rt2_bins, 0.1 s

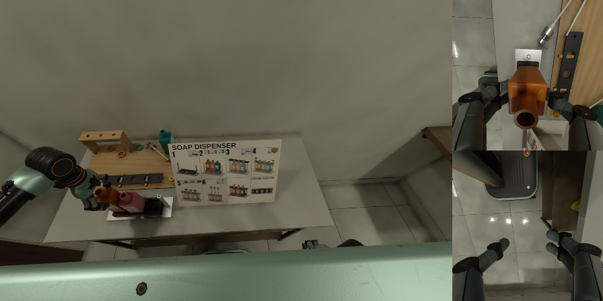R 128 -303 853, 0 0 -100, 100 0 0, 59, tips 0 -39 145, 12 38 146, -12 38 146. L 360 418 969, 0 0 -100, 100 0 0, 46, tips 0 31 145, 12 -32 146, -12 -32 146. Base. Camera 122 -3 1580, 56 -3 -83, -5 -100 0

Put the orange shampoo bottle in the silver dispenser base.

0 128 128 128 128 128 128 133 128 128 128 128 128 128 128 128 128 128 127 127 128 128 128 191 128 128 128 128 128 128 128 128 128 128 128 128
